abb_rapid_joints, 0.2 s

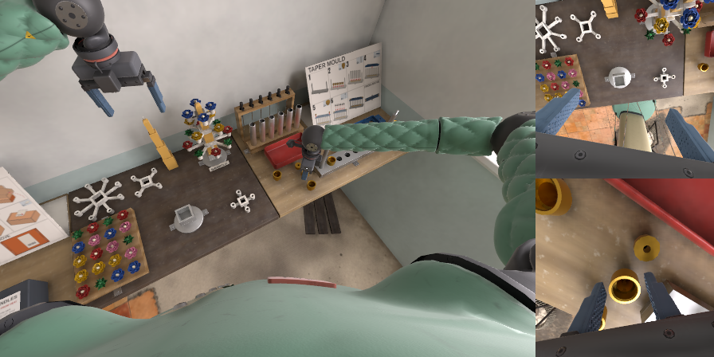R joints 60 49 -97 107 60 -68 -1, 633 -227 37, 0 0 -100, 92 -40 0, 49. L joints 74 60 -68 130 -91 101 -111, 587 252 464, 0 0 -100, 0 -100 0, 110. Torso joints 944. Base. Camera 132 -7 838, 52 -6 -85, -12 -99 0
T_ROB_R: MoveAbsJ [60.0,49.2,-97.0,107.0,60.3,-68.2,-1.5], vmax, fine, tool0;
T_ROB_R: g_MoveTo 49.4;
T_ROB_L: MoveAbsJ [74.3,60.0,-67.6,130.2,-90.6,101.5,-111.4], vmax, fine, tool0;
T_ROB_L: g_MoveTo 110.0;
Set_torso [944.3];
Set_base [0.0,0.0,0.0];

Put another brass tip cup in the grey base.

T_ROB_R: MoveAbsJ [60.0,49.1,-97.0,106.9,60.3,-68.2,-1.5], vmax, fine, tool0;
T_ROB_R: g_MoveTo 9.4;
